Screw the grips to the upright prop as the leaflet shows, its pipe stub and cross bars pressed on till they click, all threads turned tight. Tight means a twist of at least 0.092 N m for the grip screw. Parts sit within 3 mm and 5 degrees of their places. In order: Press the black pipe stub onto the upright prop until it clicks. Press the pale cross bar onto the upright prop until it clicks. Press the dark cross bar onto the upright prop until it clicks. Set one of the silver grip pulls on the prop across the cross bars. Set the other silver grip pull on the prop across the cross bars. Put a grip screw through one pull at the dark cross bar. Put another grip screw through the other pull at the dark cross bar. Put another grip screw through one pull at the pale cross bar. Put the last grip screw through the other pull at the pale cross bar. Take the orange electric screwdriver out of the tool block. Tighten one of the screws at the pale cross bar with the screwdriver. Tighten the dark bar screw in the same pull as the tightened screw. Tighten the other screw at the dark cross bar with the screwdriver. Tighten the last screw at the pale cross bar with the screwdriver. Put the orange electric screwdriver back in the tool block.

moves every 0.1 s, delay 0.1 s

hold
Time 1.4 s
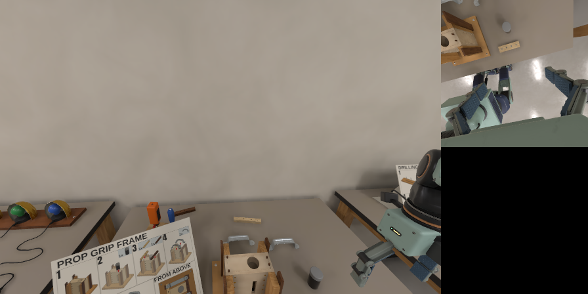C521 R594602306500600500600500506138e534509245 E496522

E500502
E499506
E499508
hold
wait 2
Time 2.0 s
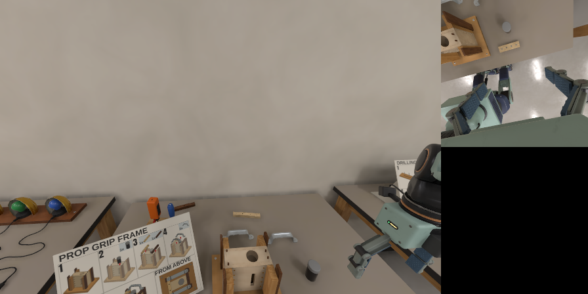C523 R593601306500600500600500506138e534508245 E496524

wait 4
R500498500
R500492500e500492500
R500483500e500483500
R500478500e500478500
R500479500e500478500
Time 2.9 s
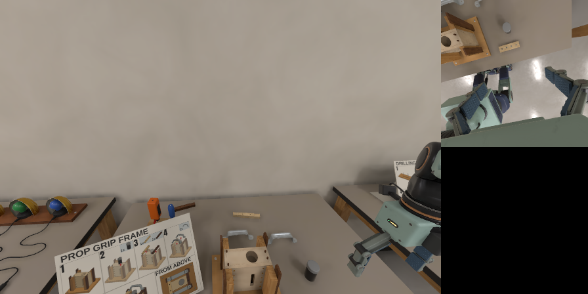C523 R593601306500600500600500506138e534508245 E496524

R500483500e500480501
R500491500e500488501
hold
hold
hold
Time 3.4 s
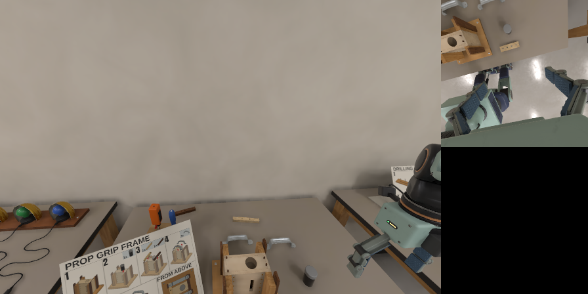C523 R593602306500600500600500506138e534508245 E496524

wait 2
R500500501
R502501504499500499500
R504503509498500497500
R506506514498500496500
R508510519497501495500
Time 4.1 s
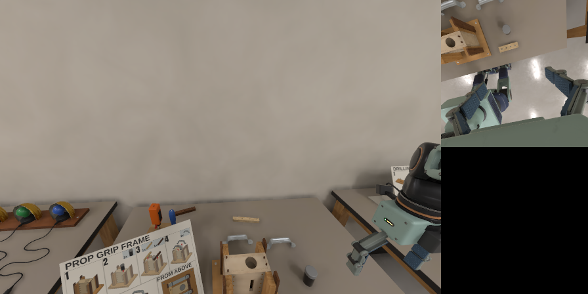C523 R594602308502600498600498506138e534508248 E496524

R509515524496501494500
R509521528496500494500
R509527531496499494500e504504545
R508534533496499495500e510507547
R507544534496499497500e516511549
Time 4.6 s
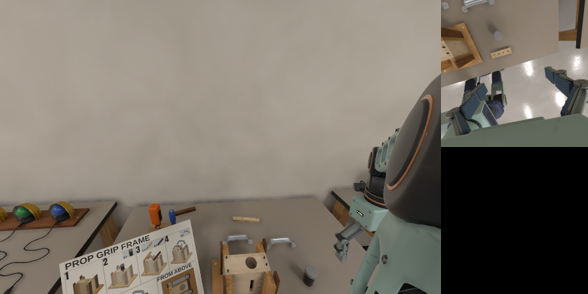C523 R599611321512599491599489506138e535508268 E496524

R503550534497498499500e519515547
R499554530499498501500e522518543
R495555527500499503500e524520539
R491555524501500504500e525521534
R489552520502501504500e525521528
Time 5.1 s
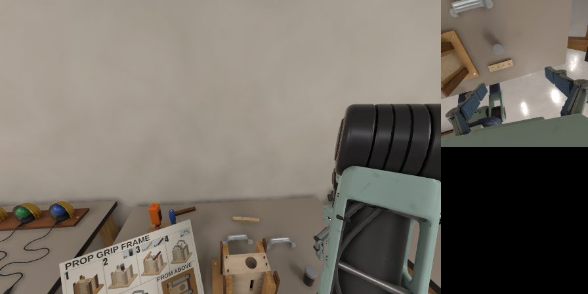C523 R600639338512598485599490509138e546517294 E496524

R487547517502501505500e524520523
R487539513502501505500e521518517
R488531510502501504500e517515511
R491522507502500503500
R495512504502500502500
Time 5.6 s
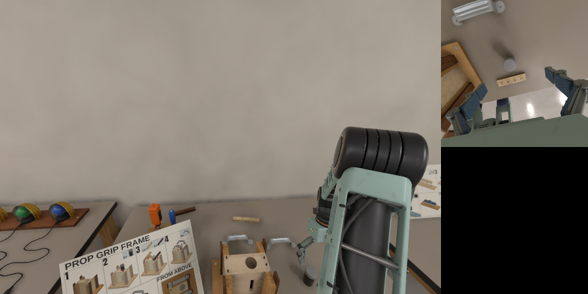C523 R593662347503599486600498507138e558528306 E496524

hold
hold
hold
hold
E500502
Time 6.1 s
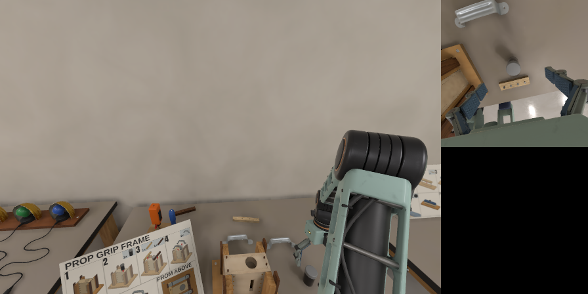C523 R592665348501599488600500507138e560529307 E496524

R500500500 E503519
E507547
E512576
E515591
E514585
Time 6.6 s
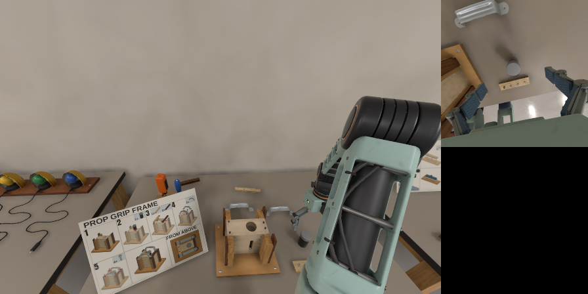C535 R596661346501599488600500504138e562525307 E498535

E509558
hold
hold
hold
hold
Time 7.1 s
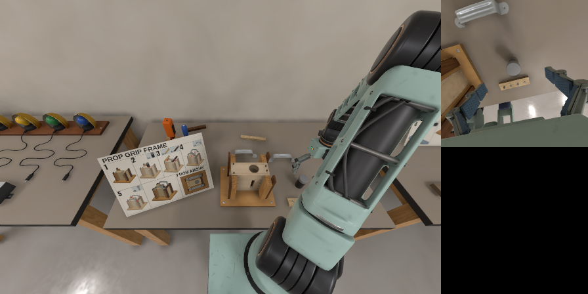C550 R600656345500599488600500500138e565520307 E500550

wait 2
R500511501500500501460
R499522501500500501460
R499529501500500500460
R499528501500500500460
R500523500500501500460
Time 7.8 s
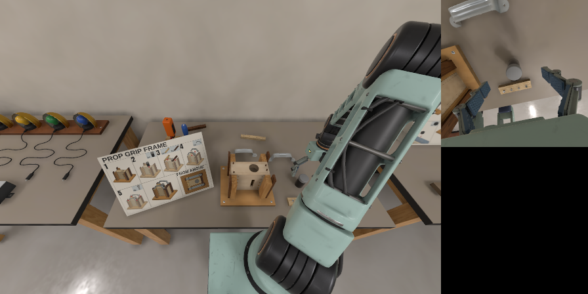C550 R600664346499599488600501500120e568524311 E500550

R501516500500501500466
R500508500
hold
hold
hold
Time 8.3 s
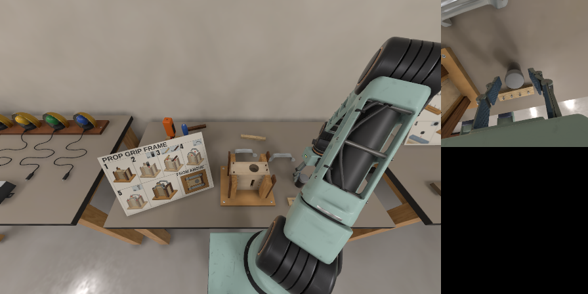C550 R600671346499599487600501499072e570529315 E500550

R500500500500499500460
R500500500500500500460
R500500500500500500460
R500500500500500500460
R500500500500500500460
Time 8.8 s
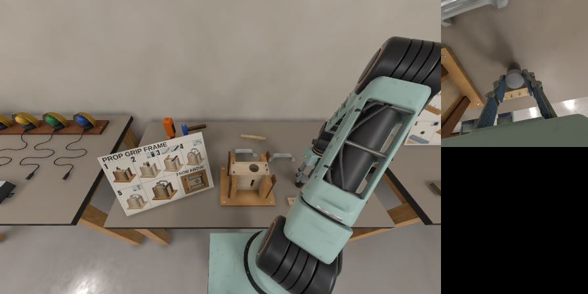C550 R600671346499599487600501499043e570529315 E500550

R500500500500500500490
R500500500500500500490
R500500500500500500490
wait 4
R500488500
R499475500
R494462500
